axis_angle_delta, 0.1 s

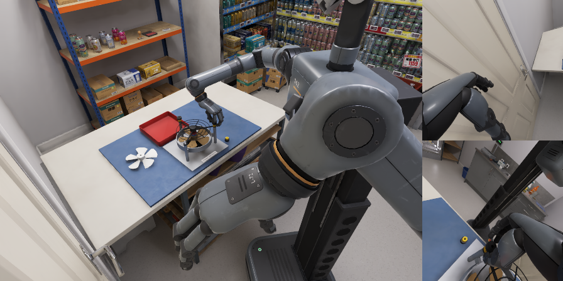R 347 -457 166, -1 0 -100, -74 67 1, 31, tips 17 23 123, 26 71 125, 6 70 125, -13 40 66. L 430 415 615, 0 0 -100, -100 0 0, 96, tips 17 13 122, 29 -106 123, 6 -107 125, -18 -107 121. Base. Camera 459 601 946, -6 -76 -65, -99 13 -5

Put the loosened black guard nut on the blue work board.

right position: 0.1 0.1 0.0; rotation: -0.01 0.00 -1.00 1.5; gripper: 3.2; thumb: 0.0 0.0 0.0; index: 0.0 0.0 0.0; middle: 0.0 0.0 0.0; ring: 0.0 0.0 0.0
left position: -0.1 0.1 0.0
base: 0.0 0.0 0.0
